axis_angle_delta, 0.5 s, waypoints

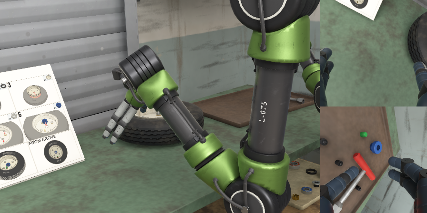R 615 -561 88, 69 -33 -64, 59 -26 77, 47, tips 0 -33 145, 12 32 146, -12 31 146. L 509 220 152, 59 0 -81, 28 -94 20, 126, tips 0 76 145, 12 -74 147, -12 -74 146. Base. Camera -344 849 505, 72 -63 -29, -66 -75 -4

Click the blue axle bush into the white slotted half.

right position: 3.5 -0.8 -1.1; rotation: 0.67 0.10 -0.74 63.0; gripper: 4.8; thumb: 0.0 0.0 0.0; index: 0.0 0.0 0.0; middle: 0.0 0.0 0.0
left position: 0.0 0.0 0.0; thumb: 0.0 0.0 0.0; index: 0.0 0.0 0.0; middle: 0.0 0.0 0.0
base: 0.0 0.0 0.0
